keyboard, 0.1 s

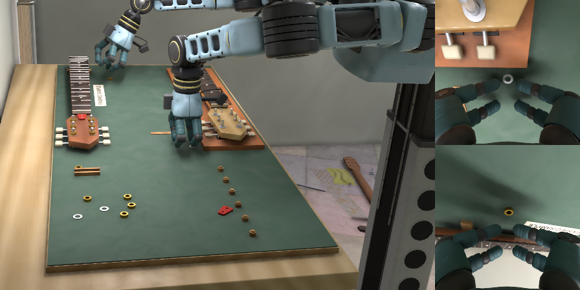R -293 527 1697, -47 85 -25, 47 0 -88, 14, tips 19 -15 109, 19 15 109, -19 15 109, -19 -15 109. L -36 559 1262, 1 100 0, 22 0 -98, 20, tips 19 18 109, 19 -18 109, -19 -18 109, -19 18 109. Base. Camera 574, 3 40 92, 100 -7 0

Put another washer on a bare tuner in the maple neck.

L> f2 s1
